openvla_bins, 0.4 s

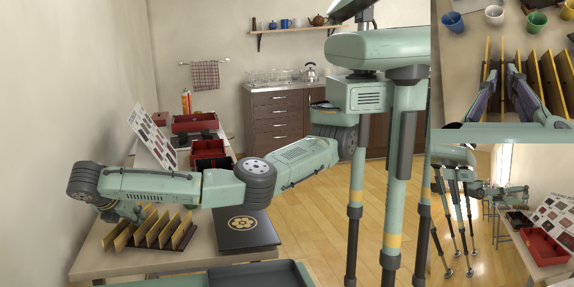R -219 202 934, 22 50 84, 97 1 -26, 19. Base. Camera 1290, -7 -96 -28

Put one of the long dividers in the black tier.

128 128 128 128 128 128 0 128 128 128
